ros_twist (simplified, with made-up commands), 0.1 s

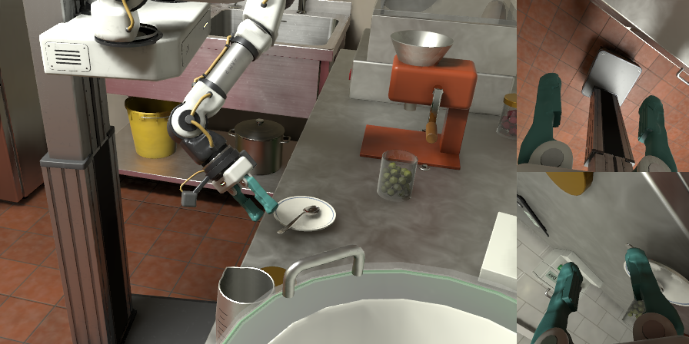R 346 -398 1007, 71 -22 -67, -48 55 -68, 41. L 329 271 1223, 14 2 -99, 17 -99 0, 72. Camera 411 -1220 1533, -8 87 -48, 99 10 3

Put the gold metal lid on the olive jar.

right_twist: {linear: {x: -0.019, y: -0.177, z: 0.006}, angular: {x: 0.81, y: 0.56, z: -0.56}}
right_gripper: {position: 0.072}
left_twist: {linear: {x: 0.000, y: 0.000, z: 0.000}, angular: {x: 0.00, y: 0.00, z: 0.00}}
left_gripper: {position: 0.072}
